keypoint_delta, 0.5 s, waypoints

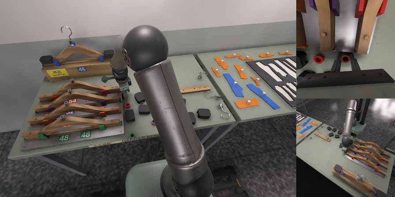R -138 611 510, 0 100 0, -33 0 94, 27. Base. Camera 626, 0 79 62, 100 0 0

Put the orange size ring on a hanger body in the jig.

R498476498492500525509500475
